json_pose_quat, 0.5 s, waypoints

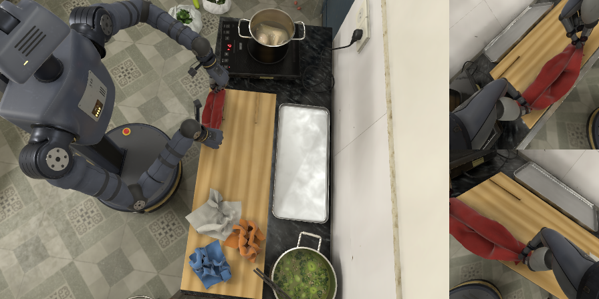R 464 41 799, -26 15 -95, 96 10 -25, 0, tips 6 45 123, 18 46 124, 7 45 62, -10 43 56, -22 42 51. L 454 257 800, -17 -9 -98, -94 31 14, 0, tips 14 -41 125, 17 -51 126, 6 -45 63, -10 -43 56, -22 -42 51. Base. Camera 577 -389 2007, -4 30 -95, 99 14 1
{"right": {"position": [0.464, 0.041, 0.799], "rotation": [0.150, -0.669, -0.727, 0.032], "gripper": 0.000, "thumb": [0.006, 0.045, 0.123], "index": [0.018, 0.046, 0.124], "middle": [0.007, 0.045, 0.062], "ring": [-0.010, 0.043, 0.056], "little": [-0.022, 0.042, 0.051]}, "left": {"position": [0.454, 0.257, 0.800], "rotation": [0.097, 0.588, -0.803, -0.013], "gripper": 0.000, "thumb": [0.014, -0.041, 0.125], "index": [0.017, -0.051, 0.126], "middle": [0.006, -0.045, 0.063], "ring": [-0.010, -0.043, 0.056], "little": [-0.022, -0.042, 0.051]}, "base": [0.000, 0.000, 0.000]}

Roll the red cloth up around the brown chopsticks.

{"right": {"position": [0.466, 0.038, 0.800], "rotation": [0.154, -0.667, -0.727, 0.055], "thumb": [0.017, 0.055, 0.120], "index": [0.019, 0.036, 0.119], "middle": [0.007, 0.045, 0.063], "little": [-0.021, 0.041, 0.052]}, "left": {"position": [0.456, 0.262, 0.801], "rotation": [0.098, 0.603, -0.791, -0.034], "thumb": [0.016, -0.056, 0.120], "index": [0.019, -0.036, 0.120], "middle": [0.006, -0.045, 0.062], "little": [-0.022, -0.042, 0.050]}}
